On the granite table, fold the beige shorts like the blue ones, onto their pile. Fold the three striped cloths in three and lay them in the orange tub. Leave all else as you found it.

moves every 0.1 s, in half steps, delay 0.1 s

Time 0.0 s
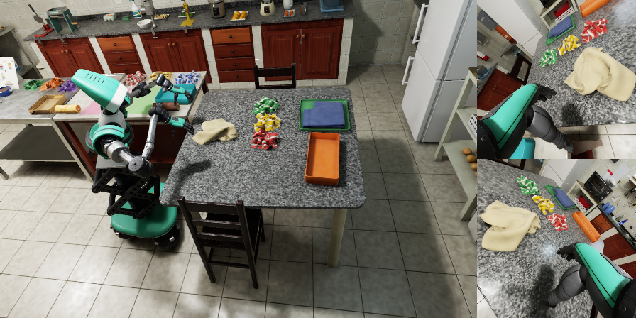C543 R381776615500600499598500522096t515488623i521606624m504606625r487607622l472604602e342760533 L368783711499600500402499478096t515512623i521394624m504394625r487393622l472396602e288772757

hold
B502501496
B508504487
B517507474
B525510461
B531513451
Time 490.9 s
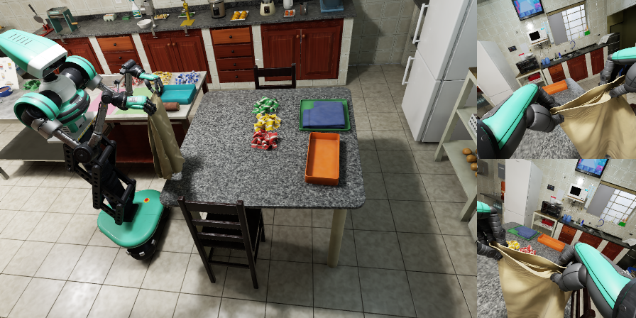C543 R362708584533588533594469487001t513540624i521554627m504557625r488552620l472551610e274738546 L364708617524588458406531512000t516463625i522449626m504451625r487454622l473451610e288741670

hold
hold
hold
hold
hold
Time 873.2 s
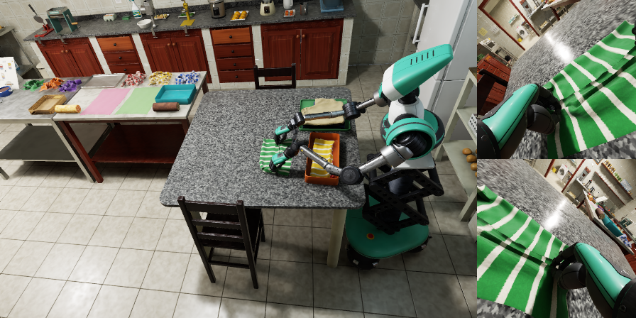C543 R526828634488599502402488519000t518550620i524560626m504552624r488550622l473553609e638790647 L519831578495600502598505483000t517452618i521440624m504437623r487436622l473434609e604787511

L501512498499500502500t499505503i500502500
L501510498499500502500t499507503i500499501m500500501r500501500l500501500
Lt499513504i500496502m500499502r500498500l500497500
L501512498499500502500t498515504i501495502
Lt499511504i500497502m500501502r500500499l499500500
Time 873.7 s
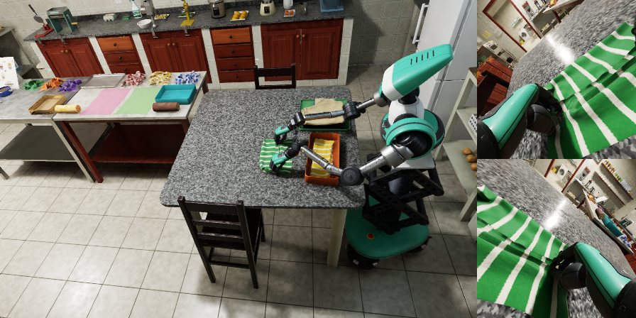C543 R526828634488599502402488519000t518550620i524560626m504552624r488550622l473553609e638790647 L519831578493600502598507483003t516458621i521441624m504439624r487439622l473437609e604788510

L503512497499498502500t500502501i500501500m500499500r500504500l500505500
Lt501491497i500508497m500503498r500505500
L503514499499500502500t502479491i499515494m500507497l500505500
L501512498t503473486i499517493m500509496r500503500
L501510498501500503500m500507497
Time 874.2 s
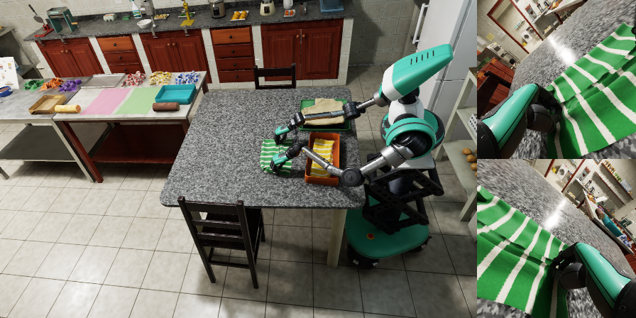C543 R526828634488599502402488519000t518550620i524560626m504552624r488550622l473553609e638790647 L519831578490599502598510483000t516452620i521445623m504442624r487443622l473441609e605789509

Lt504478487i499515493m501507497
L499510497499500502500i499516493r500501500l500501500
L499510497t504478487i500517493m501508497
Ll500501500
Ll500501500
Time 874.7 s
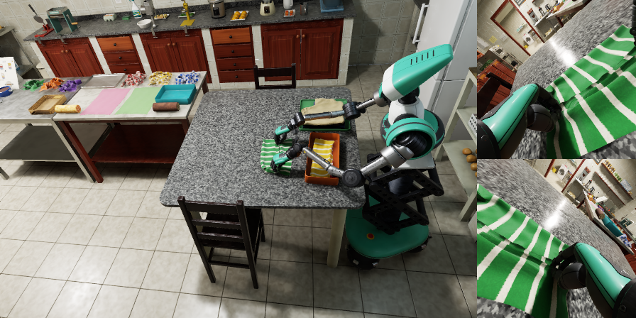C543 R526828634488599502402488519000t518550620i524560626m504552624r488550622l473553609e638790647 L519831578487599503598513483000t515450619i521444624m504442624r487446622l472443609e605789508

Lm500509496r500501500l500501500
Ll500501500
hold
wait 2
R500496500 L502502501
R500486500 L502492501
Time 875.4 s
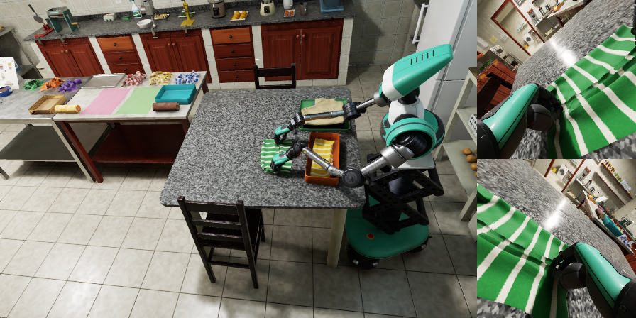C543 R526828634488599502402488519000t518550620i524560626m504552624r488550622l473553609e638790647 L519831578487599503598513483000t516449619i523445624m504442624r487446622l473444609e605789508

R498472499 L500474500t504479488
R500460500 L498458499l500501500
R500454500 L498450499499502497500i497517492m501509496r500501500
R500452500501500498500 L496452501499504497500m501510496
R500454500 L493454502499504497500t504481488i495516493
